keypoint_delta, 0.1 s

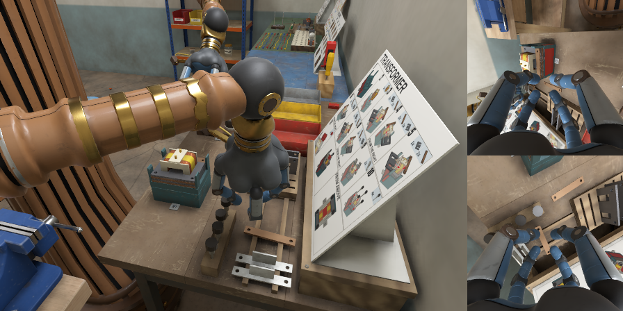R 35 415 432, 3 96 26, 99 -5 9, 36, tips 0 -28 179, 28 0 179, 0 28 179, -28 0 179. L -104 357 750, -17 71 -68, -57 50 66, 35, tips 0 27 179, 28 0 179, 0 -28 179, -27 0 179. Base. Camera 542, 0 58 82, 100 0 0

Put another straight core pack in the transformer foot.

R518515506498504472496505486t500500500i500500500m500500500r501500500 L500500500497502503503498497t500500499i500500500m500500500r500500500 B500500500
